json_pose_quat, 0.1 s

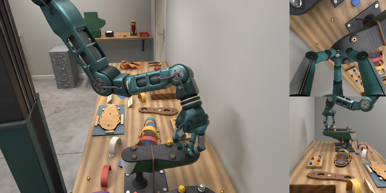R 452 -320 189, -1 0 -100, -25 97 0, 11, tips 0 -15 152, 12 7 152, -11 6 152. Camera 193 -776 654, 21 86 -47, 97 -25 -2
{"arm": {"position": [0.452, -0.320, 0.189], "rotation": [0.003, 0.128, -0.992, -0.001], "gripper": 0.011, "thumb": [0.000, -0.015, 0.152], "index": [0.012, 0.007, 0.152], "middle": [-0.011, 0.006, 0.152]}}

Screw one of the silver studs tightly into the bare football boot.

{"arm": {"position": [0.452, -0.320, 0.184], "rotation": [0.003, 0.111, -0.994, -0.001], "gripper": 0.000, "thumb": [0.000, -0.008, 0.149], "index": [0.004, 0.005, 0.148], "middle": [-0.003, 0.004, 0.148]}}
